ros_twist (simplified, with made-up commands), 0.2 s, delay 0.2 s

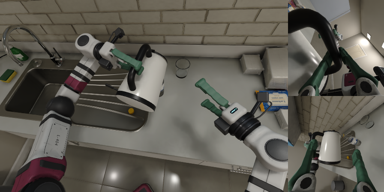R 578 198 334, 11 97 -23, 21 -25 -95, 100. L 463 375 392, 39 -92 -5, -14 -11 98, 14. Camera 332 88 741, 21 47 -86, 81 -58 -12

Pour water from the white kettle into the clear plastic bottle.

right_twist: {linear: {x: 0.000, y: 0.000, z: 0.000}, angular: {x: 0.00, y: 0.00, z: 0.00}}
right_gripper: {position: 0.100}
left_twist: {linear: {x: 0.000, y: 0.000, z: 0.000}, angular: {x: 0.00, y: 0.00, z: 0.00}}
left_gripper: {position: 0.000}
